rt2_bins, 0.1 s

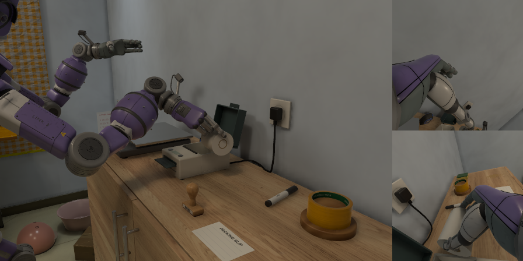R 674 -319 955, 75 -10 -66, -12 -99 1, 51, tips 16 2 125, 14 90 126, 6 45 63, -10 44 56. L 566 151 1205, 13 -99 -8, -97 -11 -20, 96, tips 15 12 123, 21 -106 124, 4 -106 125, -13 -107 122. Camera 157 -1082 1200, 49 83 -26, 86 -51 -1

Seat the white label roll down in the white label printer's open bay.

0 131 145 127 129 127 133 161 128 128 128 128 128 128 128 128 128 128 128 128 128 128 128 128 128 128 0 128 128 128 128 128 128 128 128 128 128 128 128
